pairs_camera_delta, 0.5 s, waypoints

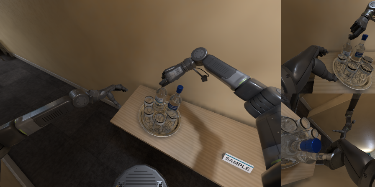R 144 -64 637, -33 26 91, -79 45 -42, 21, tips 14 27 124, 23 63 126, 7 64 126, -10 43 56, -22 42 50. L -105 23 613, 70 49 52, -26 86 -45, 92, tips 15 7 124, 21 -100 126, 4 -100 125, -12 -101 122, -28 -100 104. Base. Head 0 47. Camera 700, 0 -67 -74

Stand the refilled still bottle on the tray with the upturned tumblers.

R: position x=+2 y=-1 z=-1 rotation rx=-0.2 ry=+0.2 rz=+0.0 grip=+14 thumb thumb_x=+1 thumb_y=-8 thumb_z=+0 index index_x=+0 index_y=+10 index_z=+0 middle middle_x=+1 middle_y=+10 middle_z=+0 ring ring_x=+0 ring_y=-1 ring_z=+4 little little_x=+0 little_y=-1 little_z=+3 | L: position x=-20 y=-3 z=-18 rotation rx=+5.6 ry=-11.7 rz=+13.7 grip=-1 thumb thumb_x=+0 thumb_y=+0 thumb_z=+0 index index_x=+0 index_y=+0 index_z=+0 middle middle_x=+0 middle_y=+0 middle_z=+0 ring ring_x=+0 ring_y=+0 ring_z=+0 little little_x=+0 little_y=+0 little_z=+0 | base forward=+0 left=+0 turn_left=+0.0 | head pan=+0.1 tilt=+0.0
